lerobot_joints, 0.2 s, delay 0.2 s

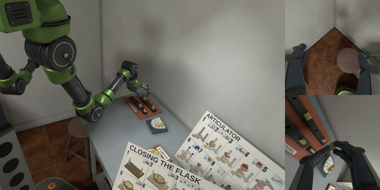R joints 2 17 96 -3 -103 49, 652 -322 139, 52 -55 -65, 34 -57 75, 5, tips 0 -12 145, 12 12 147, -12 8 146. L joints 30 10 90 45 -81 58, 610 416 53, 57 20 -80, 21 -97 -9, 126, tips 0 75 145, 12 -74 147, -12 -74 147. Torso joints 699. Base. Camera -331 -768 849, 75 36 -56, 48 -87 9
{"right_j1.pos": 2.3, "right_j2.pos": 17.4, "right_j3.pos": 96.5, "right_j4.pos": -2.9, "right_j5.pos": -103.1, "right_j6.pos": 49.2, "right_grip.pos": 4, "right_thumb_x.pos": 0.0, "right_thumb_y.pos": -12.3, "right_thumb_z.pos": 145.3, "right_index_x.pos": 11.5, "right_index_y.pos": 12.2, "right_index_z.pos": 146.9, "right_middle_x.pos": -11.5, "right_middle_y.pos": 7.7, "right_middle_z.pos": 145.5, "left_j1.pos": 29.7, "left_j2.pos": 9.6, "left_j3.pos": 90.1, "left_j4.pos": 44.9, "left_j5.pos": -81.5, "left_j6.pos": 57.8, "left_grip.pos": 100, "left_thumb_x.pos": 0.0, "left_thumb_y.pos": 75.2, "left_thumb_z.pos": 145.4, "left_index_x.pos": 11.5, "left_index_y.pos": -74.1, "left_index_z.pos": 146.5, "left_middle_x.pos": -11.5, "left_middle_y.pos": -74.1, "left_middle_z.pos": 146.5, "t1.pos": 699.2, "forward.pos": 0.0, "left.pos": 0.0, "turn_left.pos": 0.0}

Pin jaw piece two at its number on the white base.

{"right_j1.pos": 5.8, "right_j2.pos": 11.1, "right_j3.pos": 105.6, "right_j4.pos": -15.7, "right_j5.pos": -104.8, "right_j6.pos": 3.9, "right_grip.pos": 0, "right_thumb_x.pos": 0.0, "right_thumb_y.pos": -10.8, "right_thumb_z.pos": 144.7, "right_index_x.pos": 11.5, "right_index_y.pos": 9.0, "right_index_z.pos": 145.7, "right_middle_x.pos": -11.5, "right_middle_y.pos": 7.2, "right_middle_z.pos": 145.5, "left_j1.pos": 29.7, "left_j2.pos": 9.6, "left_j3.pos": 90.1, "left_j4.pos": 44.9, "left_j5.pos": -81.5, "left_j6.pos": 57.8, "left_grip.pos": 100, "left_thumb_x.pos": 0.0, "left_thumb_y.pos": 75.2, "left_thumb_z.pos": 145.4, "left_index_x.pos": 11.5, "left_index_y.pos": -74.1, "left_index_z.pos": 146.5, "left_middle_x.pos": -11.5, "left_middle_y.pos": -74.1, "left_middle_z.pos": 146.5, "t1.pos": 699.2, "forward.pos": 0.0, "left.pos": 0.0, "turn_left.pos": 0.0}
